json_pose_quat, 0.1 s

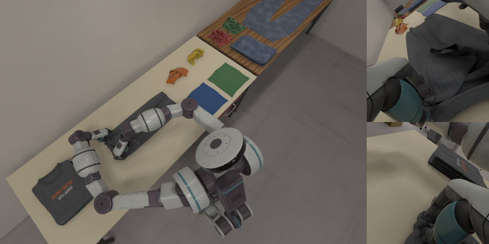R 573 448 822, -2 4 -100, -26 97 4, 2, tips 22 49 151, 29 71 153, 6 72 153. L 753 504 822, 1 -4 -100, -26 96 -4, 5, tips 22 -47 151, 30 -71 153, 6 -74 153. Base. Camera 43 295 2178, 35 -24 -90, -53 -85 2
{"right": {"position": [0.573, 0.448, 0.822], "rotation": [0.006, 0.131, -0.991, -0.019], "gripper": 0.002, "thumb": [0.022, 0.049, 0.151], "index": [0.029, 0.071, 0.153], "middle": [0.006, 0.072, 0.153]}, "left": {"position": [0.753, 0.504, 0.822], "rotation": [0.003, -0.132, 0.991, -0.019], "gripper": 0.005, "thumb": [0.022, -0.047, 0.151], "index": [0.030, -0.071, 0.153], "middle": [0.006, -0.074, 0.153]}, "base": [0.000, 0.000, 0.000]}

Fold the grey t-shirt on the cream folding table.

{"right": {"position": [0.574, 0.445, 0.836], "gripper": 0.001, "thumb": [0.023, 0.053, 0.150], "index": [0.029, 0.067, 0.152], "middle": [0.006, 0.070, 0.153]}, "left": {"position": [0.754, 0.501, 0.835], "rotation": [0.001, -0.132, 0.991, -0.018], "gripper": 0.000, "thumb": [0.023, -0.053, 0.149], "index": [0.030, -0.067, 0.152], "middle": [0.006, -0.072, 0.153]}}
